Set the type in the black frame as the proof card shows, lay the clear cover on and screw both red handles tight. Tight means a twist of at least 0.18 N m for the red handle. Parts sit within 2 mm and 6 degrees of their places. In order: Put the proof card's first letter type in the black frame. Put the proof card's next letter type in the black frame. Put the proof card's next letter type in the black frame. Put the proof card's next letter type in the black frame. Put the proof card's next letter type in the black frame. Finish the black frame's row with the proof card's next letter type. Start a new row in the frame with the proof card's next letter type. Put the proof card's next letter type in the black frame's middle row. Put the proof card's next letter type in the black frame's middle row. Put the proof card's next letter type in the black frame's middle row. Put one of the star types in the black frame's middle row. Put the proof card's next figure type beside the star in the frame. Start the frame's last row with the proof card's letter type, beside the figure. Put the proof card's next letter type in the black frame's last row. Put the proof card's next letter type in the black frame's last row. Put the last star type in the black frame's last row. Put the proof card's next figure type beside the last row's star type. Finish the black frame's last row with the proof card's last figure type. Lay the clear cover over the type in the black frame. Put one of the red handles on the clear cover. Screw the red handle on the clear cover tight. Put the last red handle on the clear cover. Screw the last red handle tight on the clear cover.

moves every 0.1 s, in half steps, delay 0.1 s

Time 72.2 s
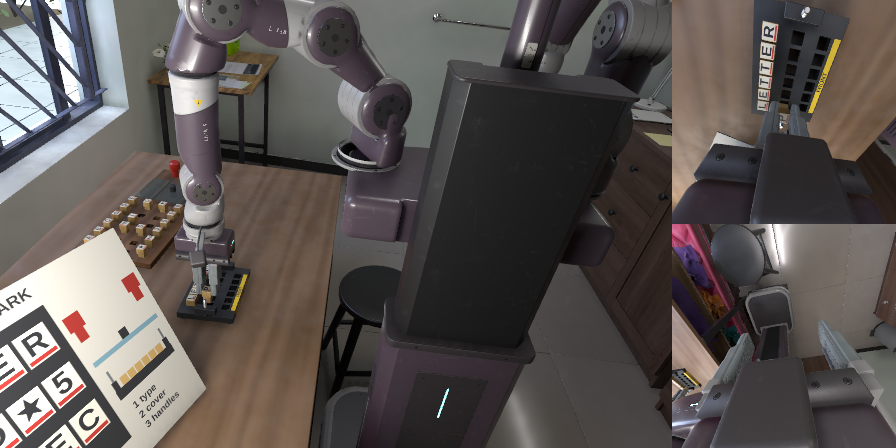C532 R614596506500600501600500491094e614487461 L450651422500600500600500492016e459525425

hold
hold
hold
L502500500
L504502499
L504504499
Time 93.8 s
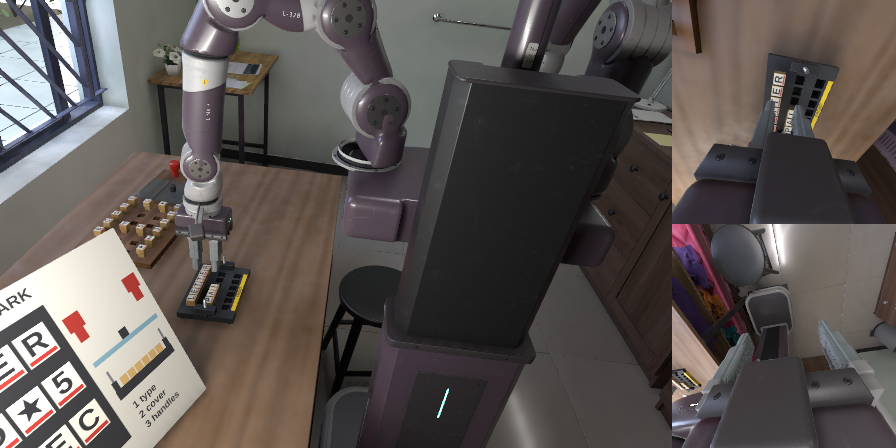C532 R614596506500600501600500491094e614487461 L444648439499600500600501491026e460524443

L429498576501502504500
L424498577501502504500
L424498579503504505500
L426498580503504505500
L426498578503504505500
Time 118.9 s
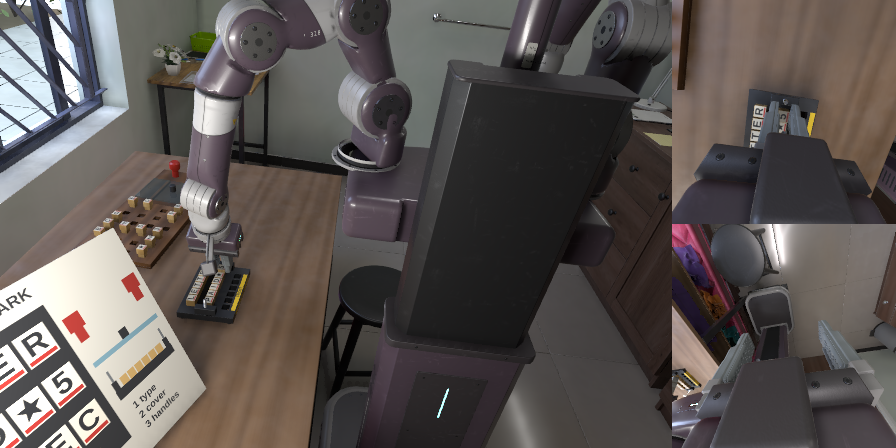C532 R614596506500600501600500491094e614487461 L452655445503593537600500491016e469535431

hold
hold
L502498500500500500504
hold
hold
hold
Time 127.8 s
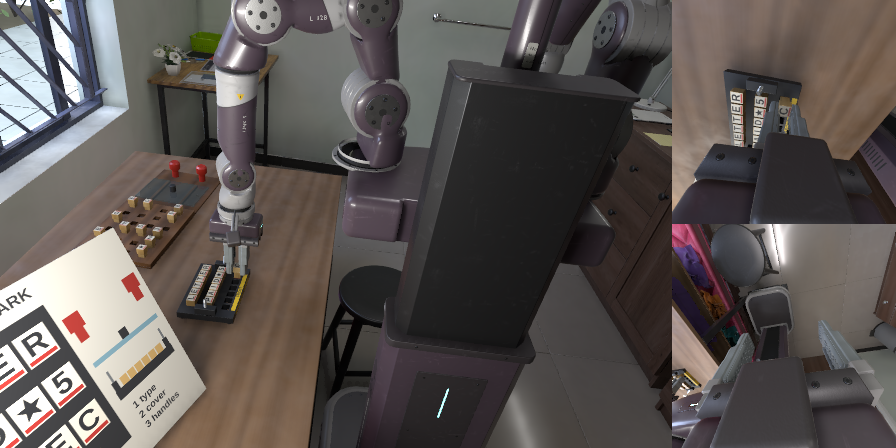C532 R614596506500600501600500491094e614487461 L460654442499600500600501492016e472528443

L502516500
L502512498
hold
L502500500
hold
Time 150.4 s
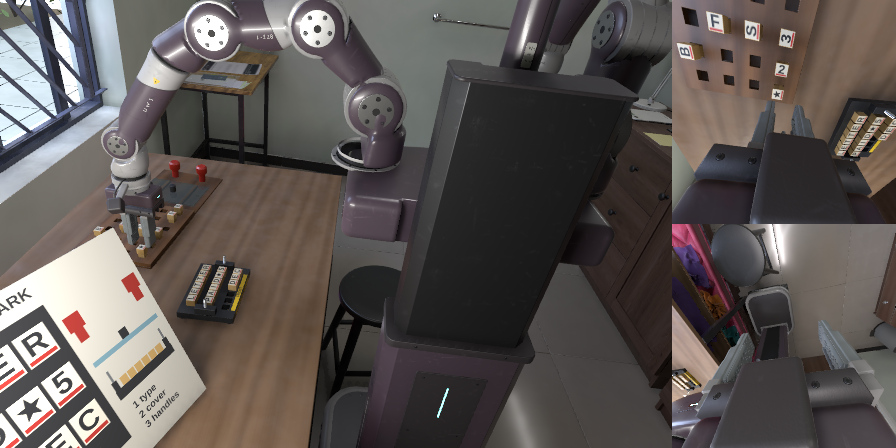C532 R614596506500600501600500491094e615487461 L408648453500600499599500483026e454538452

L491508504
L498510502
L500506500
L502504500
hold
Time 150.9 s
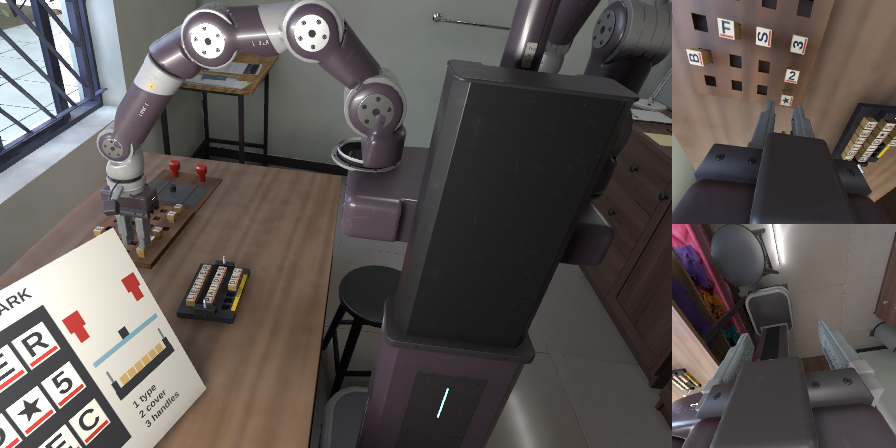C532 R614596506500600501600500491094e614487461 L406650454500600500599500483026e452541453

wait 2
L502500500
L504502501
L504504501
L506506503
L506510503
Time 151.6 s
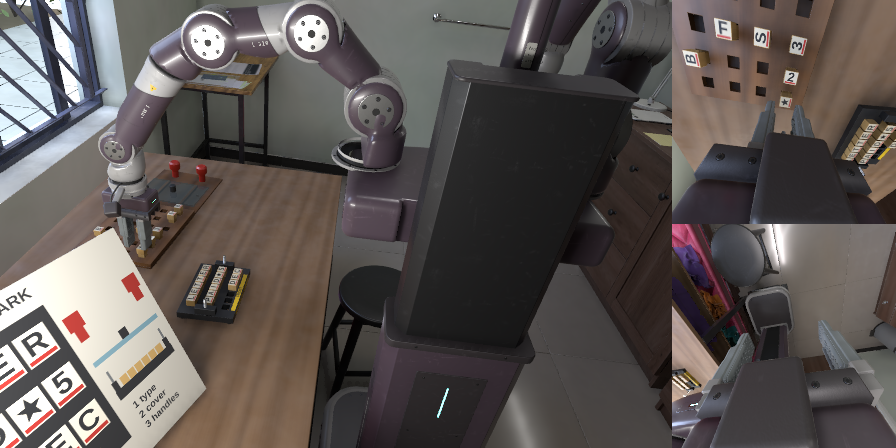C532 R614596506500600501600500491094e614487461 L406651454500600500599500483026e452542453

L504512501
L502514500
L502514500
L502510500
L502506500
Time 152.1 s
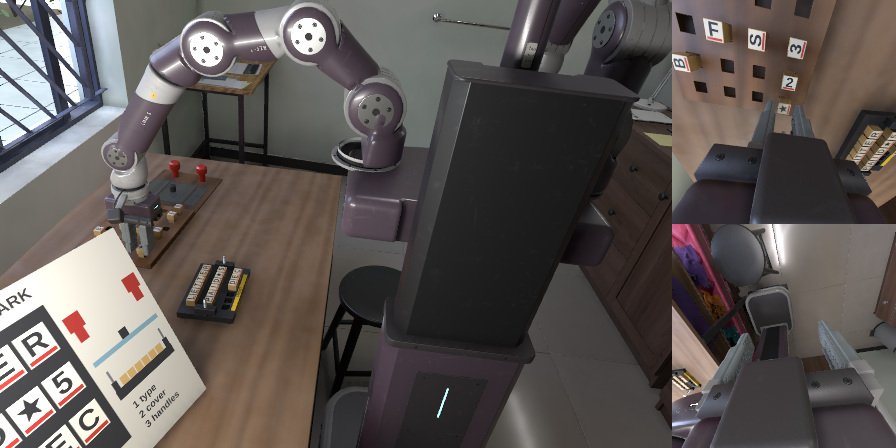C532 R614596506500600501600500491094e614487461 L407655454500600500599500483026e451545453

hold
L502500498
L502500498500500500488
hold
L502498500
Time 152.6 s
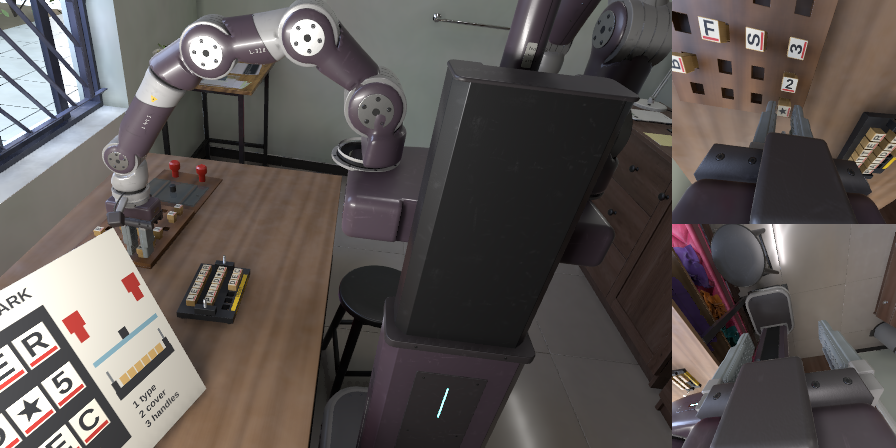C532 R614596506500600501600500491094e614487461 L407656454500600500599500483016e451546453

hold
L502488500
L502472500500500500497
L502456500
L502440498
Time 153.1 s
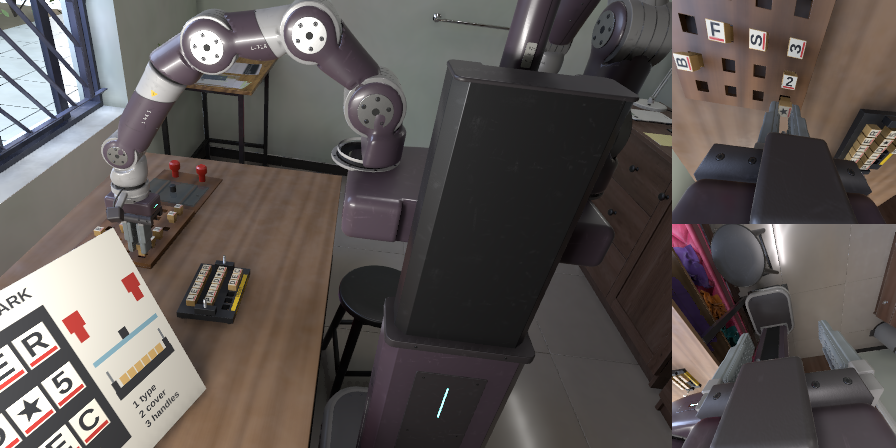C532 R614596506500600501600500491094e614487461 L407653454499600500599500483016e451543453

L511444494
L525462488
L543480478
L564492465
L579496458500498498500
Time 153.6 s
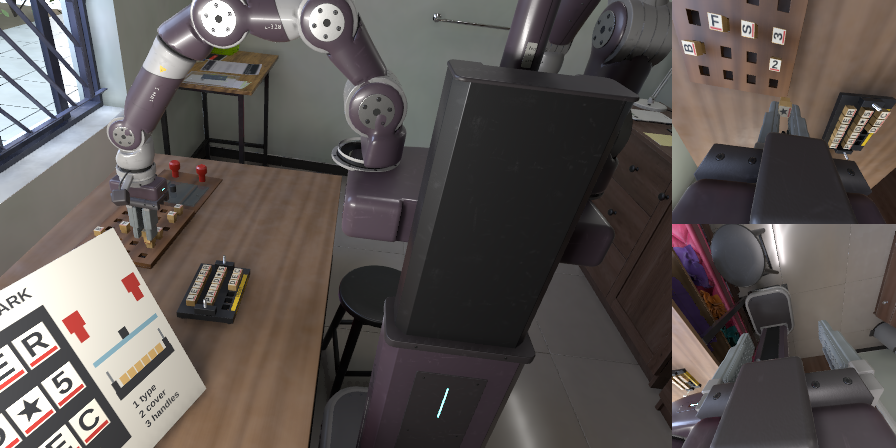C532 R614596506500600501600500491094e614487461 L414643451499600500599501483016e456532452

L586498455500496498500
L588498456500494500500
L588498454498494500500
L588498454498494498500
L588498454
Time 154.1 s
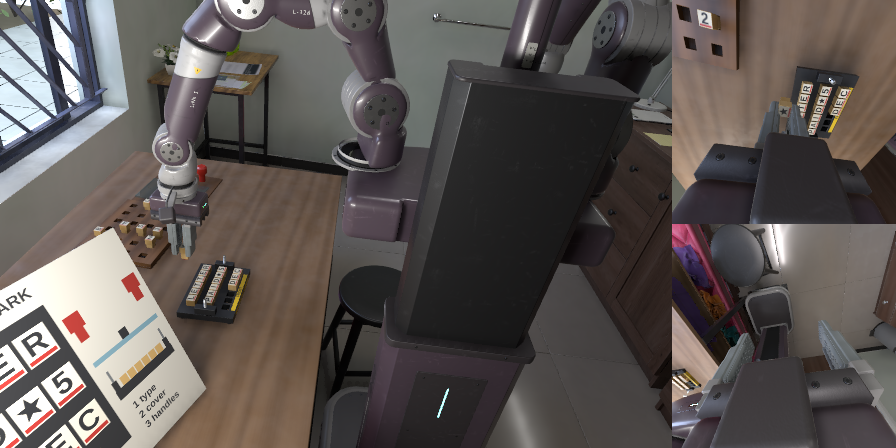C532 R614596506500600501600500491094e614487461 L439643438499600500599501488016e468522442

L586498457498496500500
L579498460498496500500
L565504468500496498500
L547514476
L527526485
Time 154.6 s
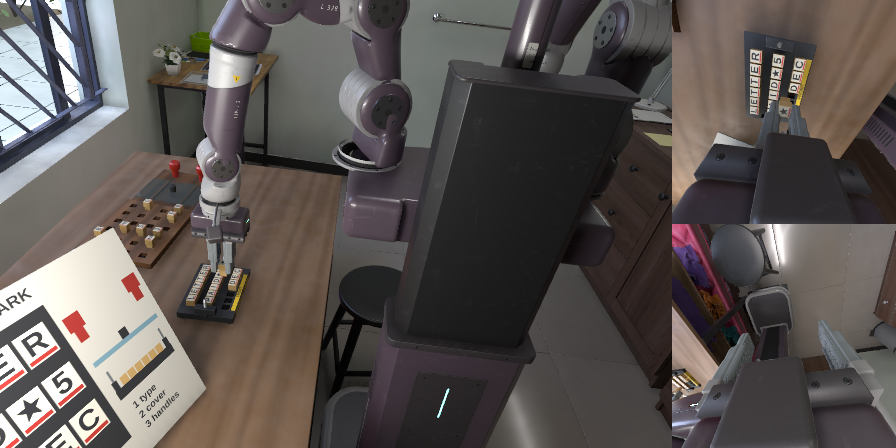C532 R614596506500600501600500491094e614487461 L458644428500600501600501491016e476520434

L513536494
L504534499
L502520500
L502508500
hold
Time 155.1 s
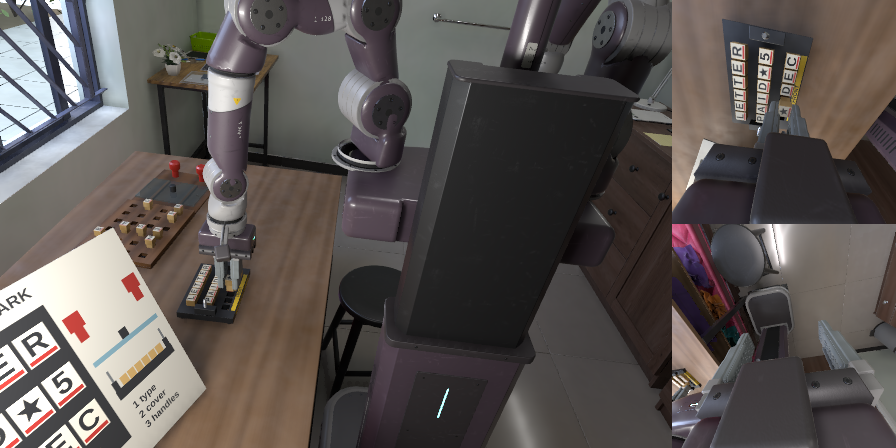C532 R614596506500600501600500491094e614487461 L459651427500600501600500491016e473526433

L502500500
hold
hold
hold
L502500498498498500500
L500502498
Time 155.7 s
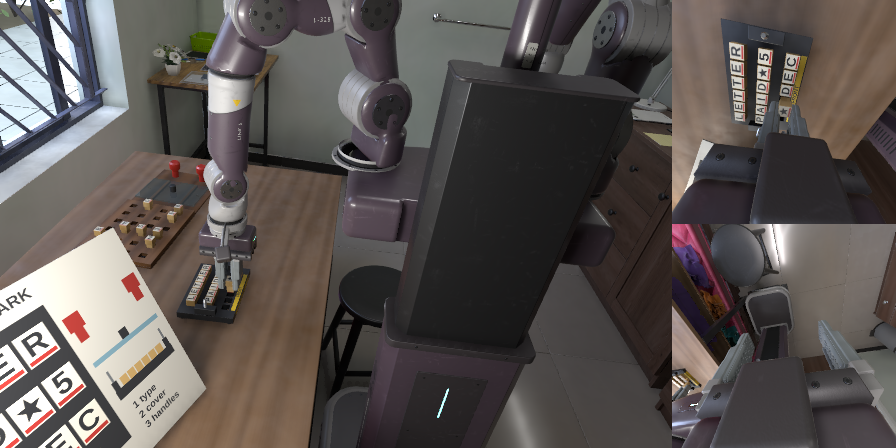C532 R614596506500600501600500491094e614487461 L459651427500600500600500491016e473526432

L500506498500498502500
L500508500
L502512500
L502514500
L502516500
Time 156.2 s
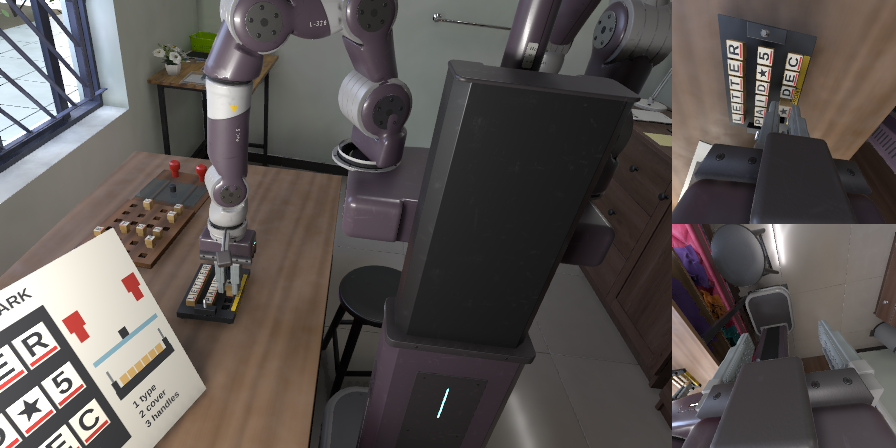C532 R614596506500600501600500491094e614487461 L459654427500600500600500492016e471529432

L502518500
L502512500
L502504500
hold
hold
L502498500500500500504
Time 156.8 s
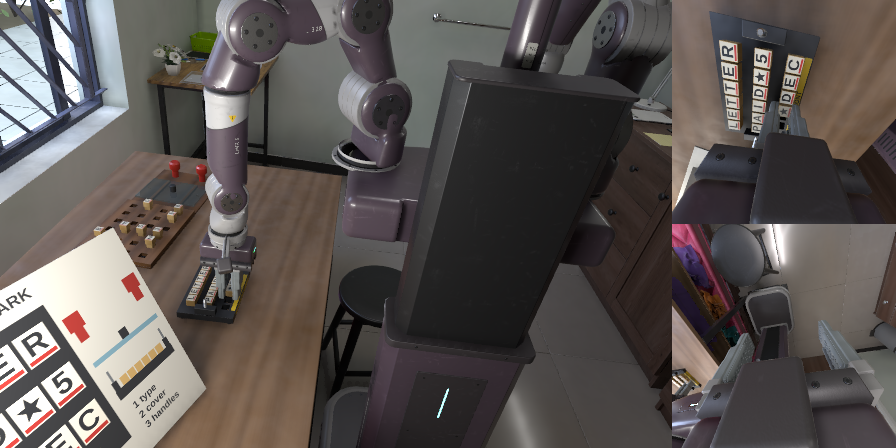C532 R614596506500600501600500491094e614487461 L459657427499600500600501492016e470532431

hold
hold
hold
L502490500
L500476500
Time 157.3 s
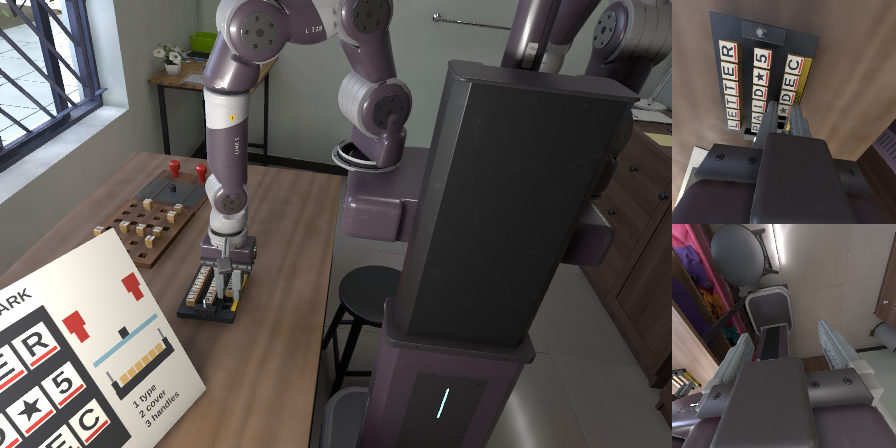C532 R614596506500600501600500491094e614487461 L459657427500600500600500492020e470531431

L500464500
L500456500
L499462508500500500506
L490480519
L479494535
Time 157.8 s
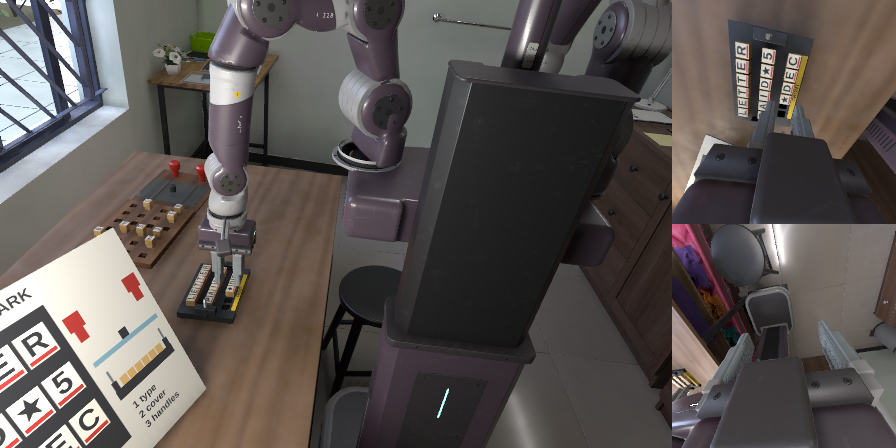C532 R614596506500600501600500491094e614487461 L458648429499600500600501492026e473523434

L467498555500502498500
L458500573
L449500586500504500500
L446500593
L445498595502504500500
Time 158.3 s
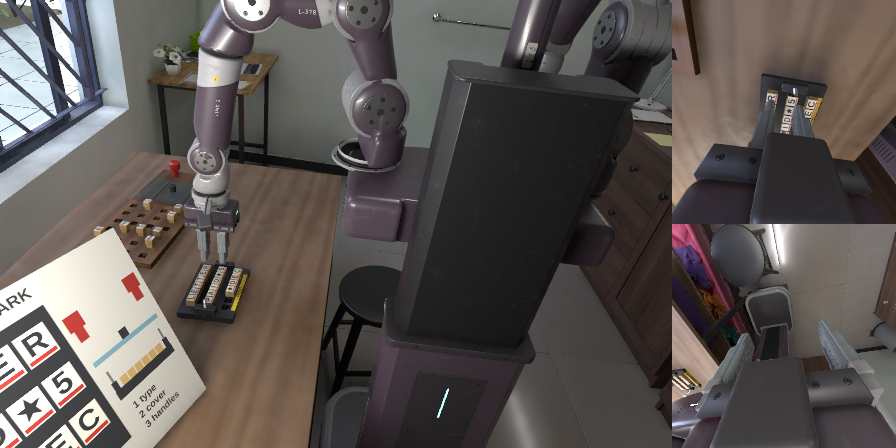C532 R614596506500600501600500491094e614487461 L447648446500600498600499490026e468524446

L443498597
L443498597502504502500
L443500595502504502500
L445500595504504501500
L445500595504504501500
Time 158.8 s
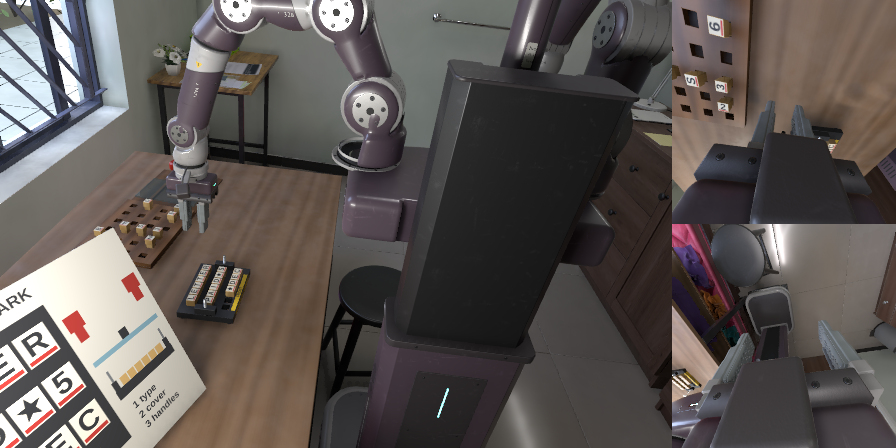C532 R614596506500600501600500491094e614487461 L431648471500600498599500487026e463529464

L446498593502504500500
L449498586502504500500
L455498575
L466500559504502501500
L476500540
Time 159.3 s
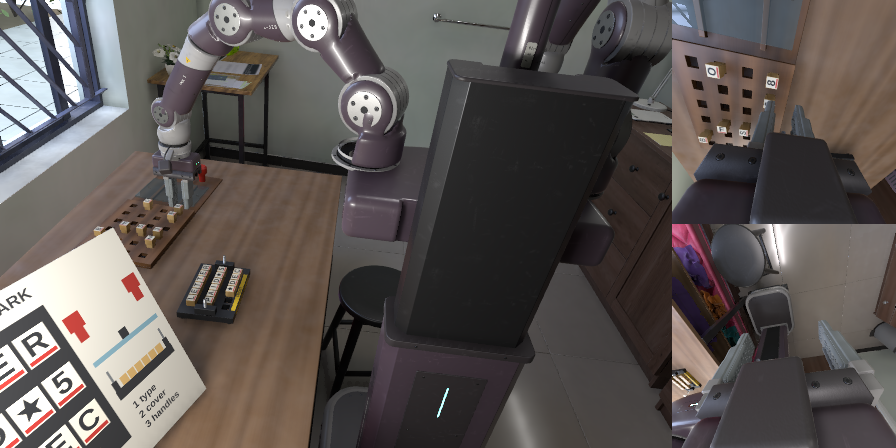C532 R614596506500600501600500491094e614487461 L417648495501600499599499484026e458538478

L485502524502502502500
L494510511
L499512504
L500508500
L502504500
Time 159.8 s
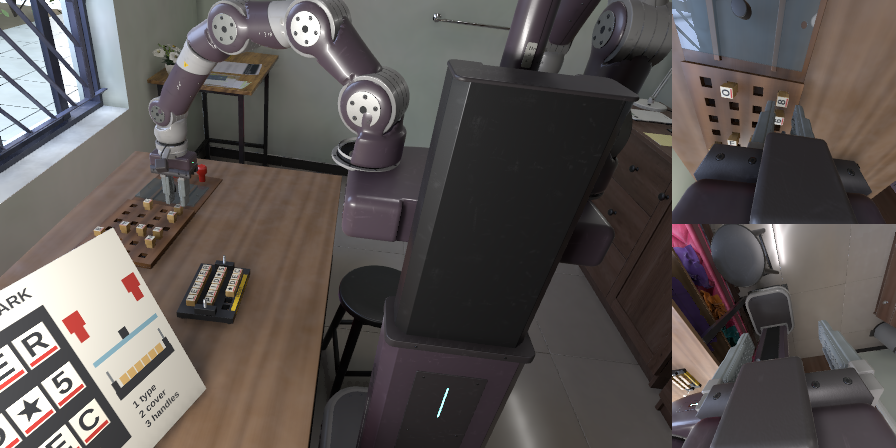C532 R614596506500600501600500491094e614487461 L414651499500600499599500483026e457542480

hold
hold
L500498498
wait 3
L500502500
L498510500502500500500
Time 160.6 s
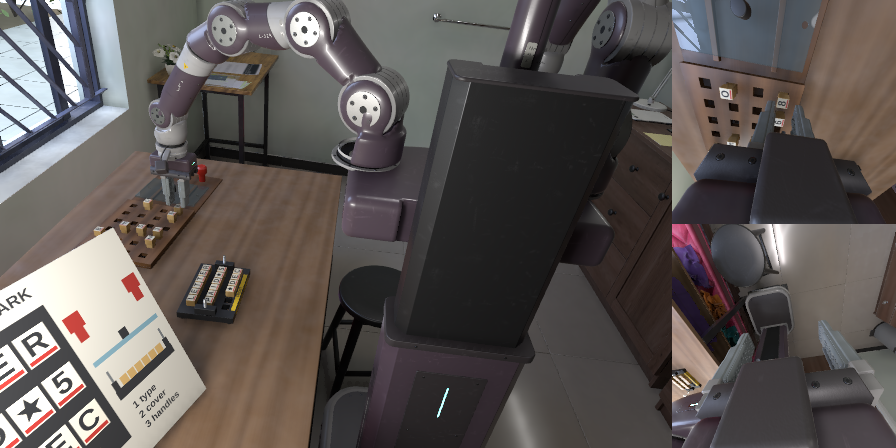C532 R614596506500600501600500491094e614487461 L414651499500600499599500483026e457543480

L498516500
L500518498
L500514498
L500508498
L502502498
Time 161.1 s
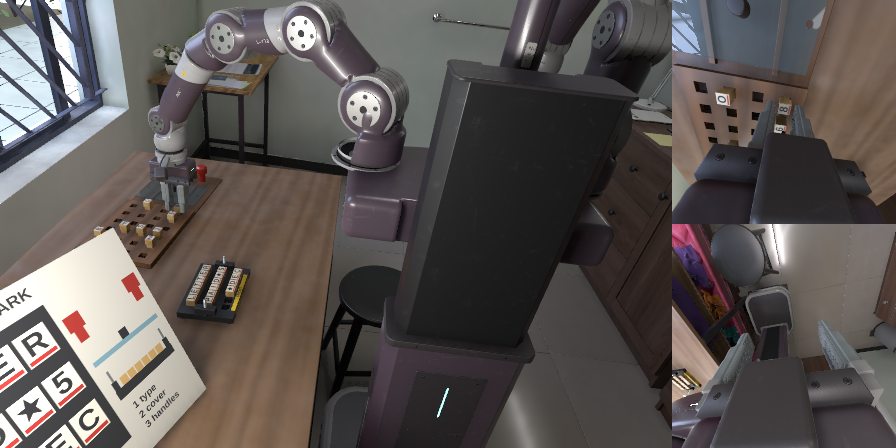C532 R614596506500600501600500491094e614487461 L414656499500600500599500483026e455546480

hold
L502498498500500500488
hold
hold
hold
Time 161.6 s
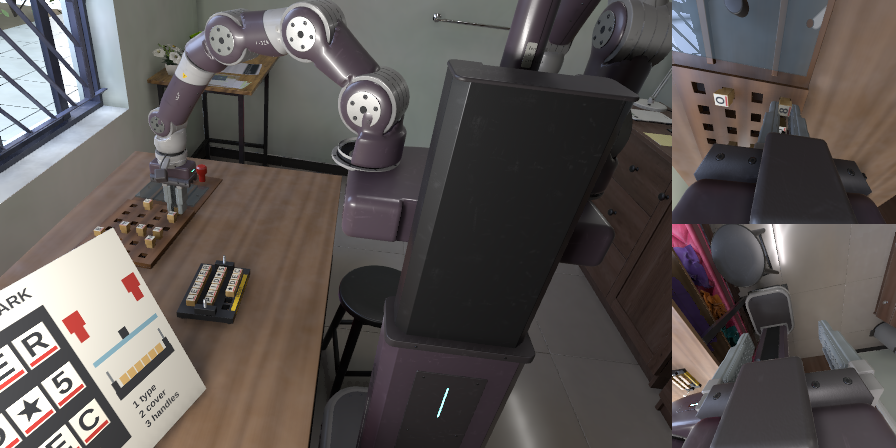C532 R614596506500600501600500491094e614487461 L414656499500600500599500483016e455546480

L500490500
L500474500500500500497
L502454498
L505440497
L506444491
L512464482
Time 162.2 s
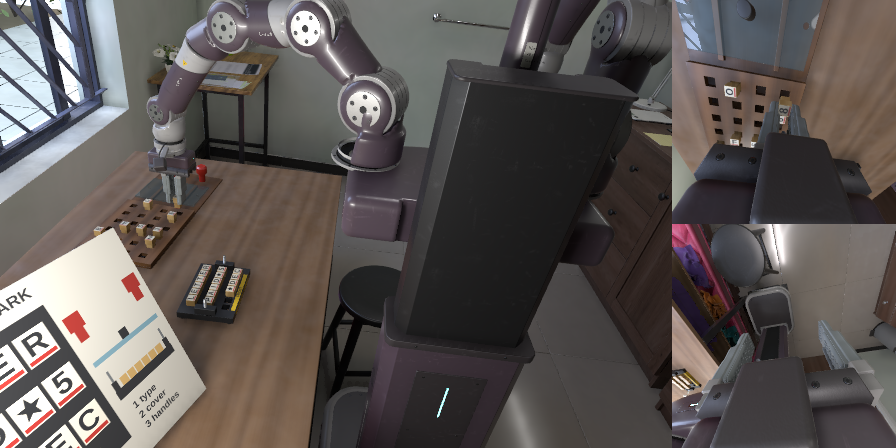C532 R614596506500600501600500491094e614487461 L414647499499600500599501483016e457539480

L521482463
L533492443
L545496425500498500500
L551498412
L555498405500496498500
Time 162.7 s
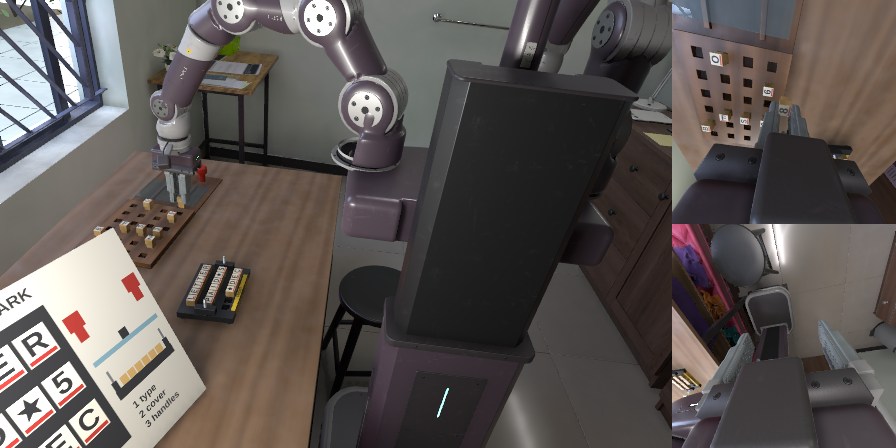C532 R614596506500600501600500491094e614487461 L422642484499600501599501484016e462528470

L557498403
L557498403498496500500
L557498403
L557498403498496500500
L557498403
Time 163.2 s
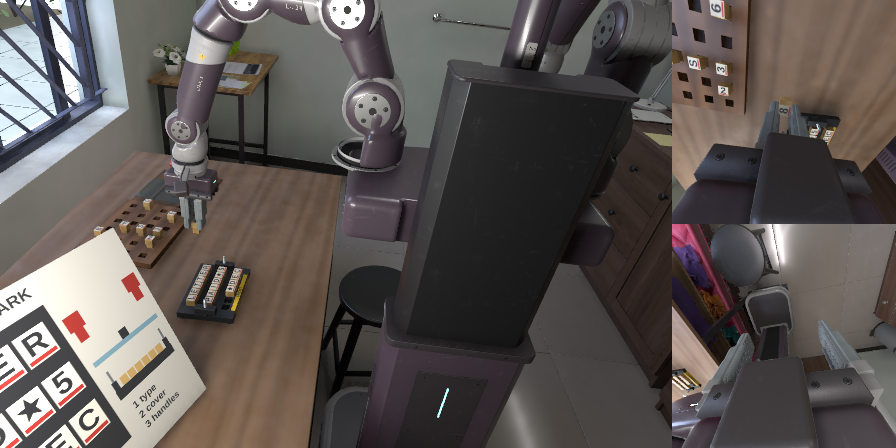C532 R614596506500600501600500491094e614487461 L436642461500600501599501487016e466523457

L557498403498496500500
L559498403
L556498409496498499500
L548498418496496499500
L542500431
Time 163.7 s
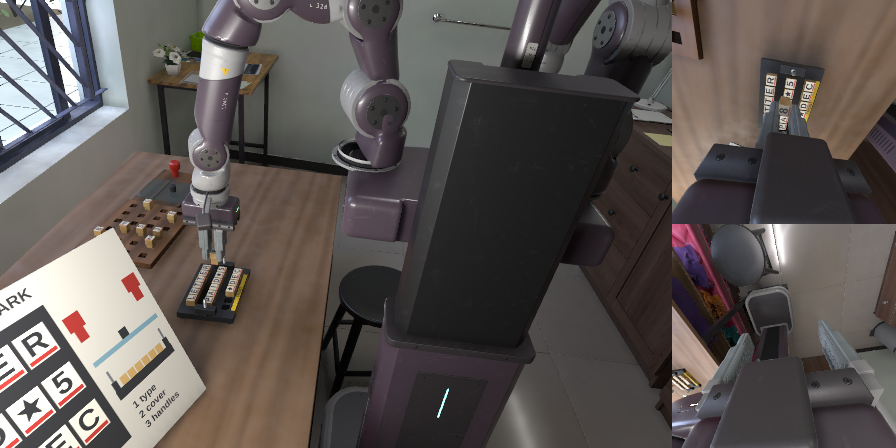C532 R614596506500600501600500491094e614487461 L453642433499600501599501490016e474519437

L532500447
L521504465498498498500
L512514482
L506526491498500500500
L503534496
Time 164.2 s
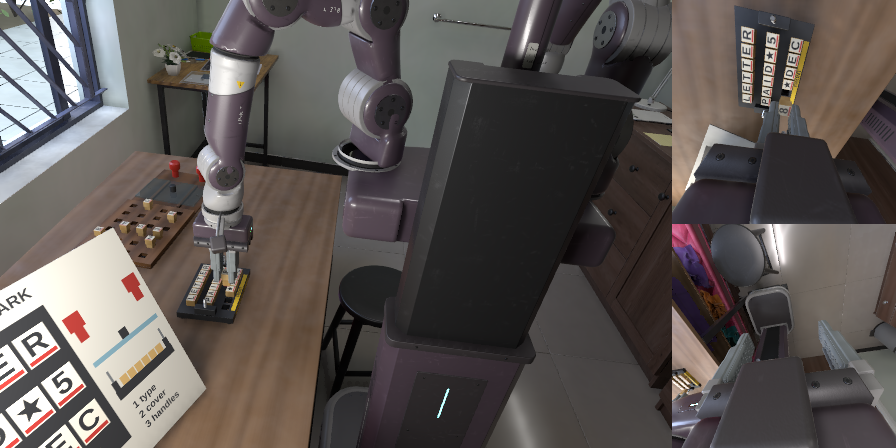C532 R614596506500600501600500491094e614487461 L459645423500600501600500492016e475522430

L502532500
L502520500
L500508500
L502502500
L502500500
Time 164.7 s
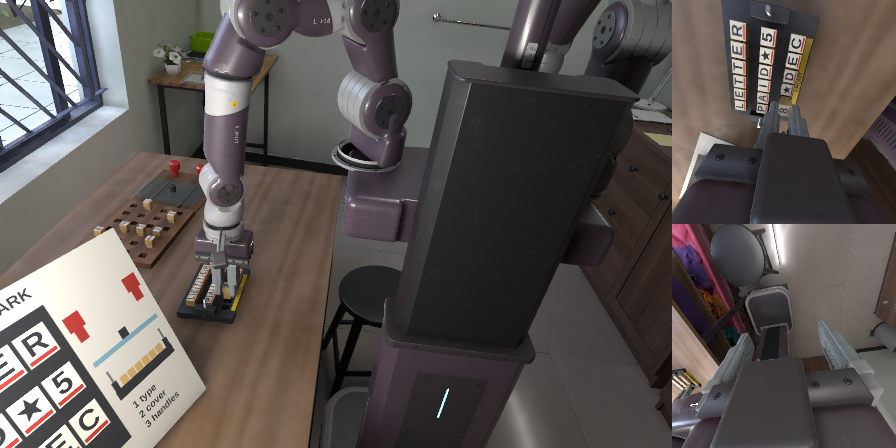C532 R614596506500600501600500491094e614487461 L459651423500600500600500492016e472526429

hold
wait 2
L502500500
L502504500
L502508500
L502510500
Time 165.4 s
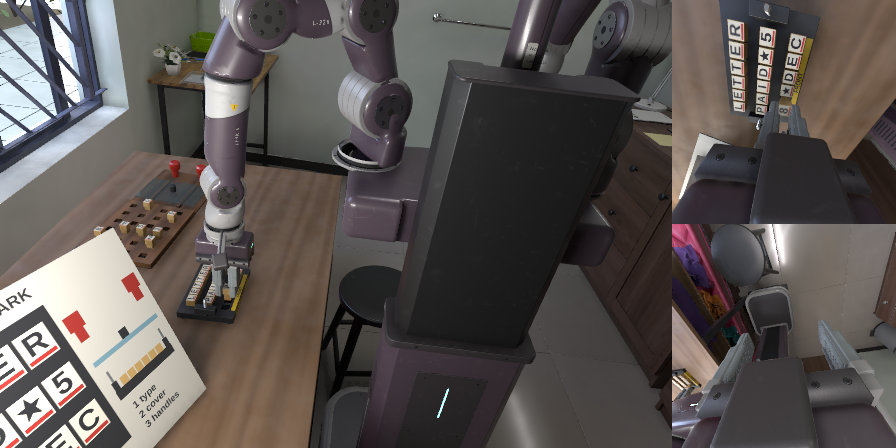C532 R614596506500600501600500491094e614487461 L459652423500600500600500492016e472527429

L502514500
L500516500
L502518500
L502516500
L502508502
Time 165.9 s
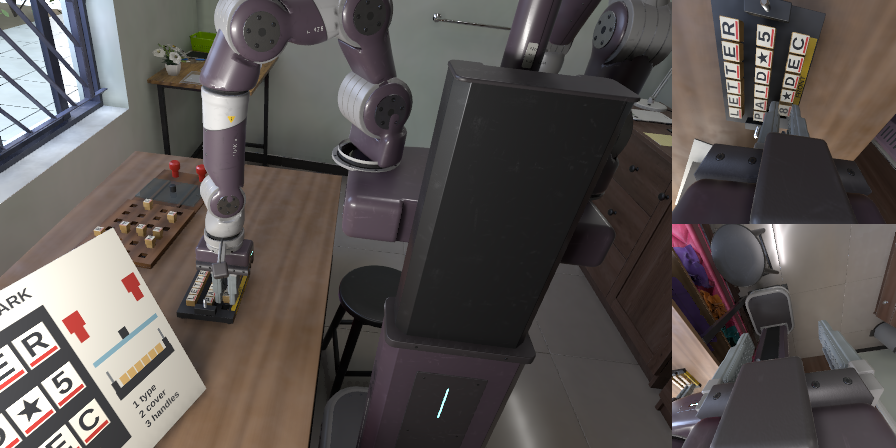C532 R614596506500600501600500491094e614487461 L459657422500600500600500492016e470532428

hold
L502500500
hold
L502500500500500500504
hold
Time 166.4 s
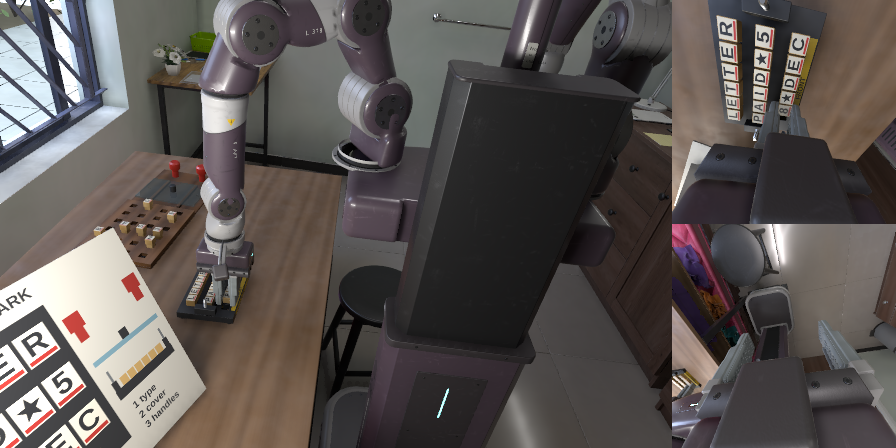C532 R614596506500600501600500491094e614487461 L459657423500600500600500492016e470532428

hold
hold
L502494500
L502482500
L500468500
L500456502
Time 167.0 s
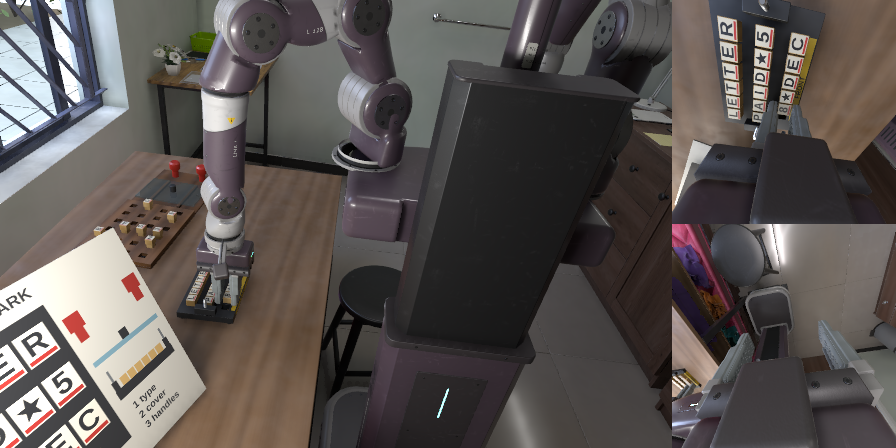C532 R614596506500600501600500491094e614487461 L459656422500600500600500492020e471531428

L497454506500498500506
L483468517502492500500
L465486534504484499500
L439496555510464500500
L417500574514444503500
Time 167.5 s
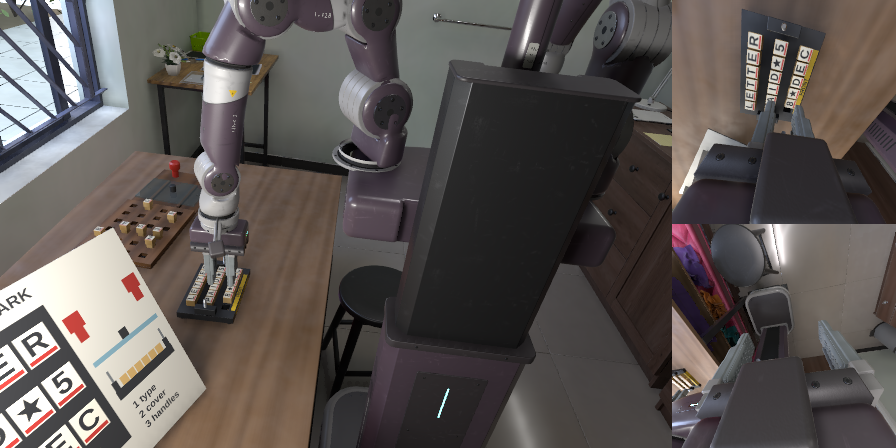C532 R614596506500600501600500491094e614487461 L453647428500600502600500502026e470524434

L405500584517428505500
L398498588521416508500
L396496588520412512500
L396494586519410516500
L401494579517412517500
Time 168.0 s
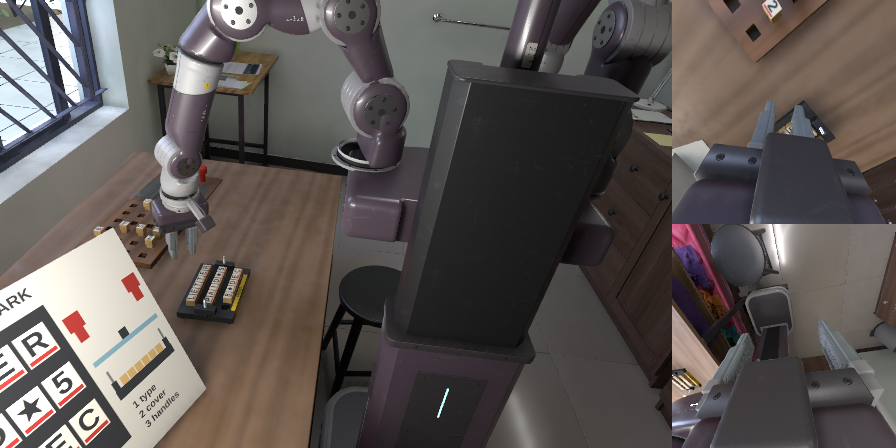C532 R614596506500600501600500491094e614487461 L426647450487598513573501568026e462529447

L410494568513418519500
L429496552509434516500
L451498535506450513500
L474504519502472509500
L488508508501488504500
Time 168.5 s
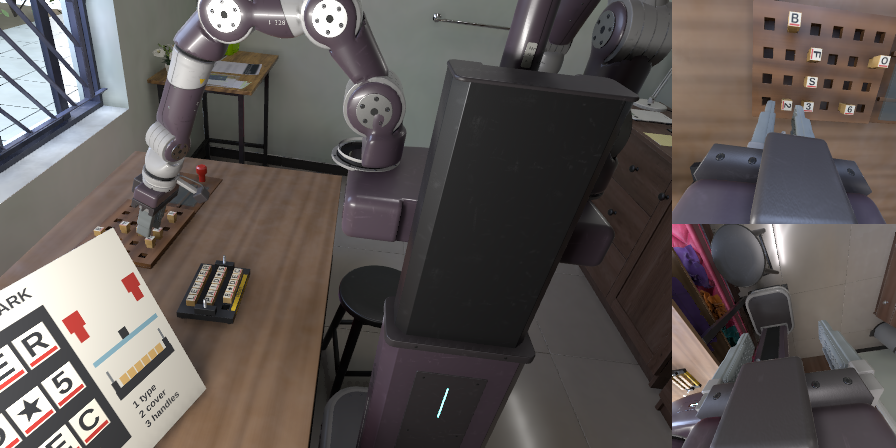C532 R614596506500600501600500491094e614487461 L407647465468594507520500598026e458532458

hold
L500500500
hold
hold
L502498500
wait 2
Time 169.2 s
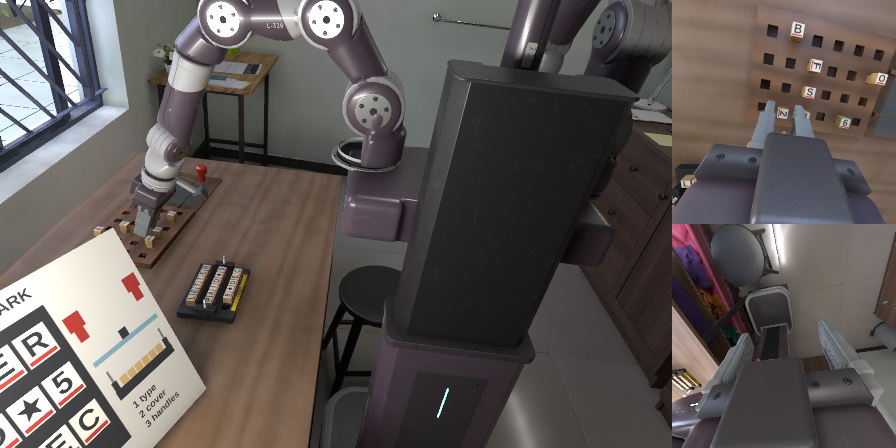C532 R614596506500600501600500491094e614487461 L406648465466594506517500598026e458534458

L504496501
hold
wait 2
L500500498
L500502498
L502504500
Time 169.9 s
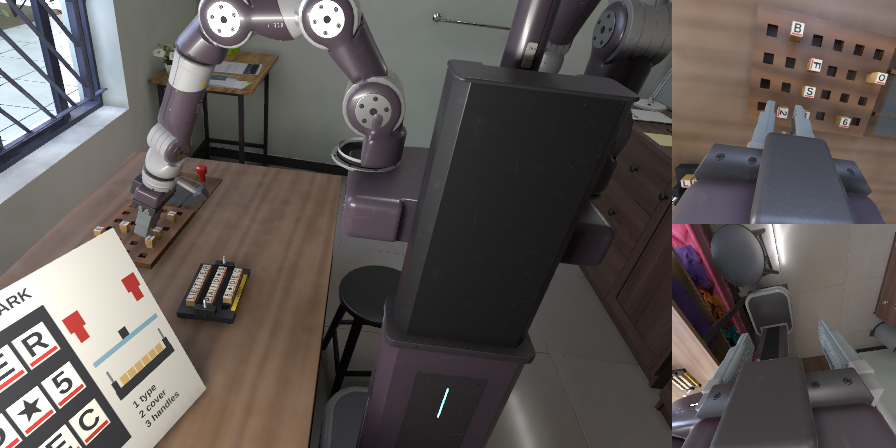C532 R614596506500600501600500491094e614487461 L406649465466594506517500598026e458534458

hold
hold
L502498498
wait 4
L500498502
L499498504502500502500
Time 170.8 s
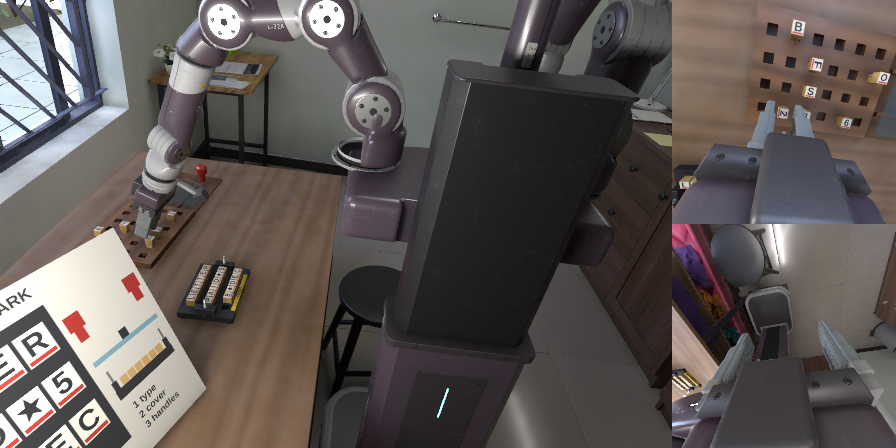C532 R614596506500600501600500491094e614487461 L406649465466594506517500598026e458534458

L501498506
Re500498500 L501496504502502500500e515508497
Re500496500 Le517512495
L505498497e517510497
L505498495
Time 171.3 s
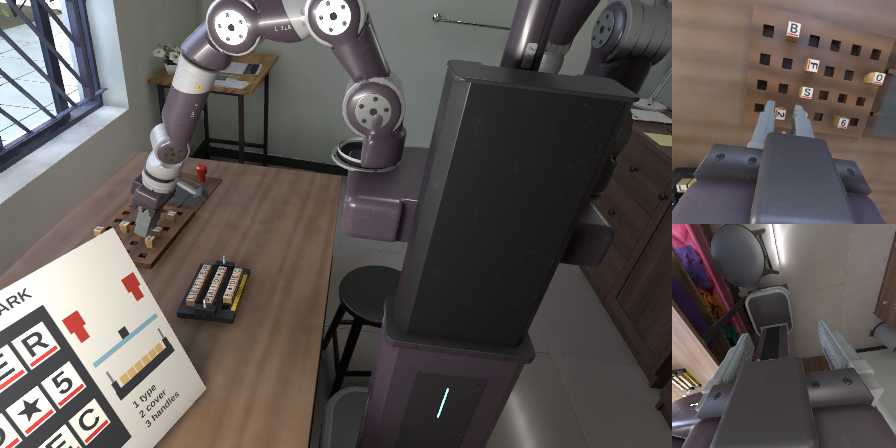C532 R614596506500600501600500491094e614487461 L406649466466594507518499598026e462537458

Re500500498 L503498494498498500500e509506498
Re500496502 L501498496e506506499
hold
hold
L502500498
L504506499
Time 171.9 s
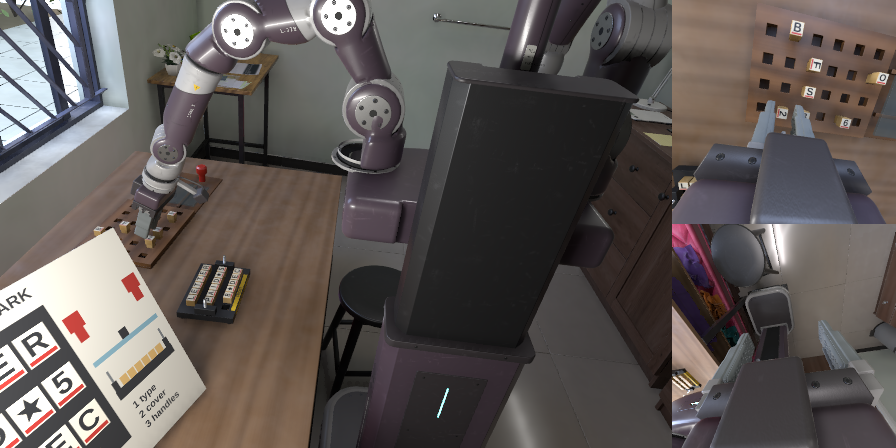C532 R614596506500600501600500491094e614487461 L406649465466594506517500598026e463538458

L504514499498500500500
L504518501
L502518500
L502510500
L502504498
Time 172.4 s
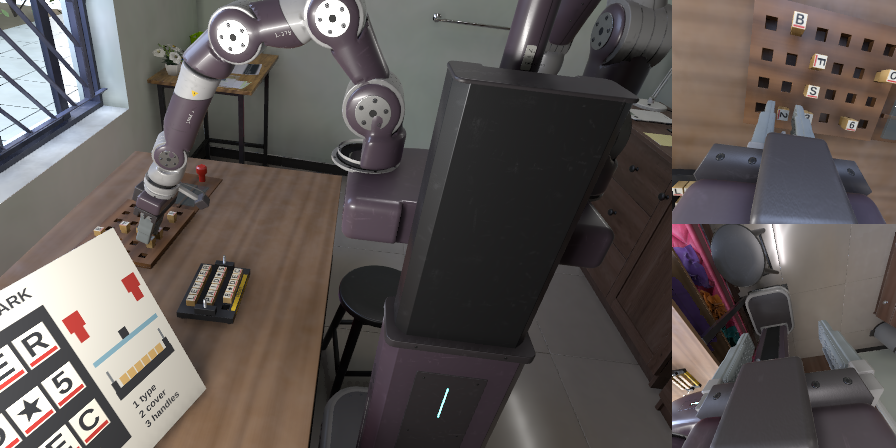C532 R614596506500600501600500491094e614487461 L406653465467594505517500598026e461540458

hold
L502500500500500500488
hold
hold
hold
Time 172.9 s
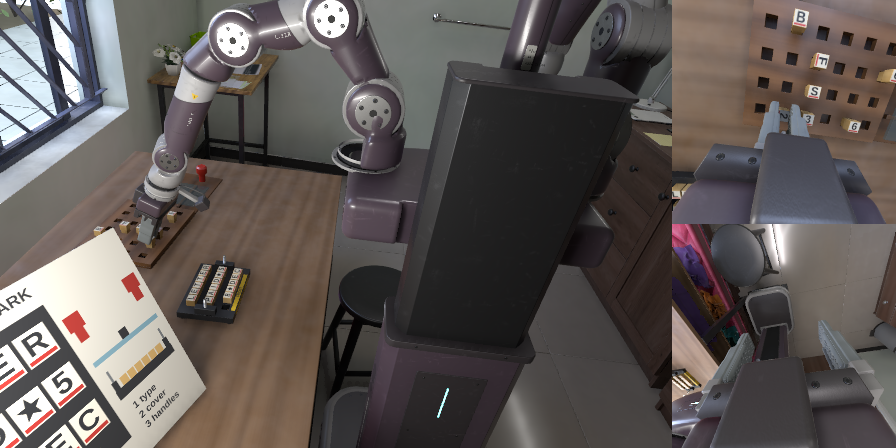C532 R614596506500600501600500491094e614487461 L407654465467594505517501598016e461541458

L502496500
L502482500
L500464500500500500497
L502446498
L505438495
L517452483500492500500
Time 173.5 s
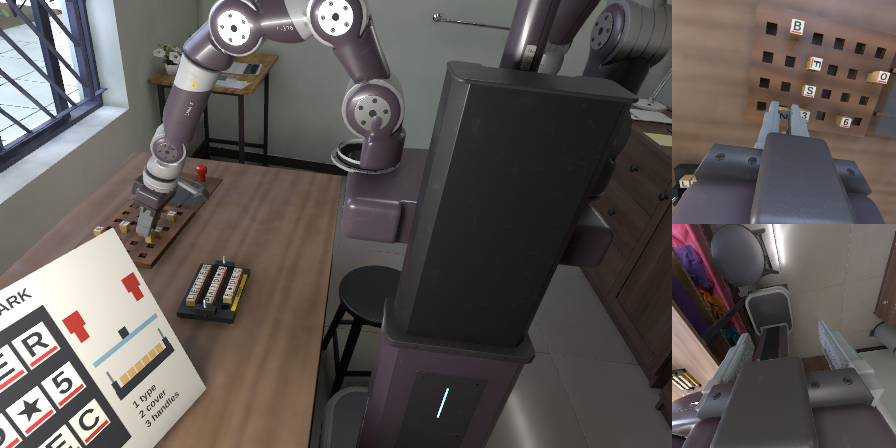C532 R614596506500600501600500491094e614487461 L407646465466594505517501598016e464532458

Re500498500 L532474470500484500500e525472486
Re500496500 L542488459502474500500e550496483
L550496451500464500500
L555498447498460500500
Re500498500 L563498439498446498500e570512487
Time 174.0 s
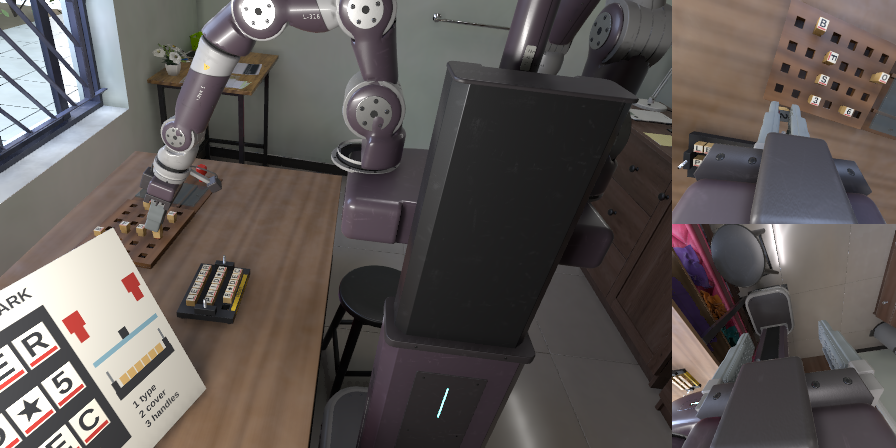C532 R614596506500600501600500491094e614486461 L417641456466594498495500600016e478530454

L575498429500430498500e556498486
Re500500500 L584500420500418500500e539486487
L592500414498410500500e529482485
Re500502498 L596500410498406498500e519482483
L596498412498406498500e510484480
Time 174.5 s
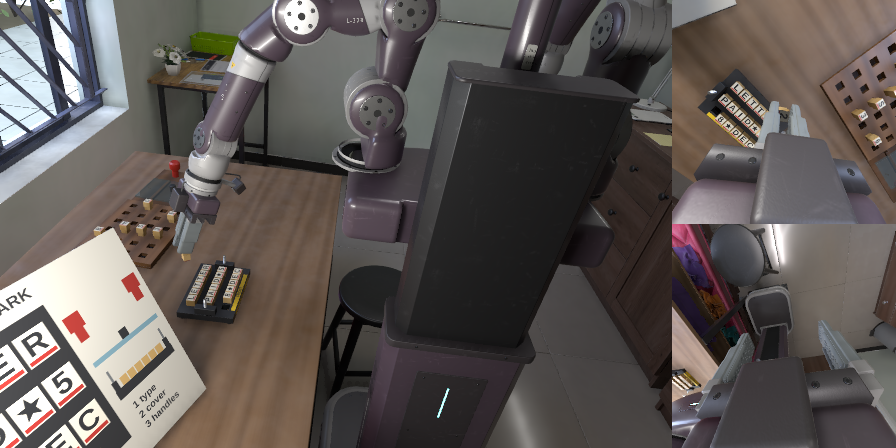C532 R614596506500600501600500491094e614486461 L436641438473594479437499578016e488528451

Re500502498 L588500423498412498500e498484477
Re501502496 L573498439496424497500e486484477
L555504456496442497500e483496481
L532512473498464500500e484508487
L516524489498482500500e481518490
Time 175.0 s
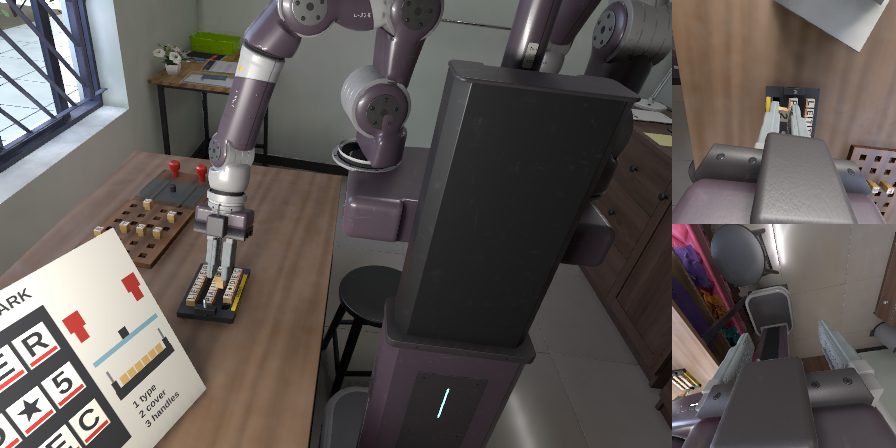C532 R614596506500600501600500491094e614486461 L457641419495594467401500516016e488524445

L507534495e477524494
L502530498
L502514500
hold
hold
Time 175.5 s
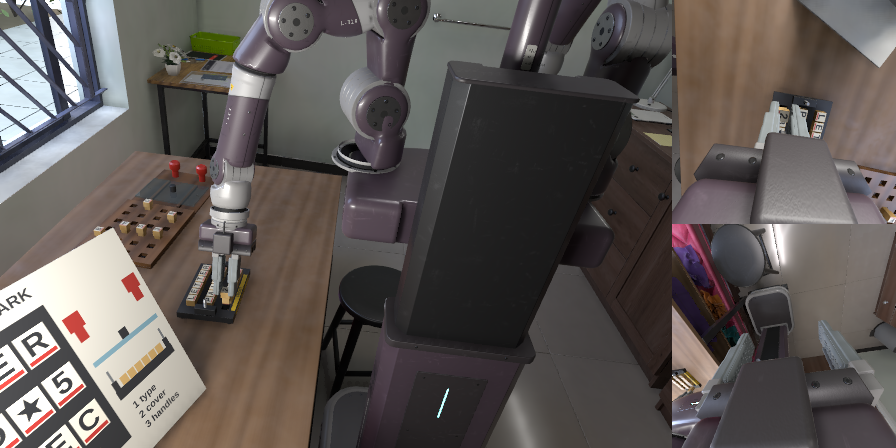C532 R614596506500600501600500491094e614487460 L459648418498594466400500508016e483529443

hold
L502502500
L502508500
L502510500
hold
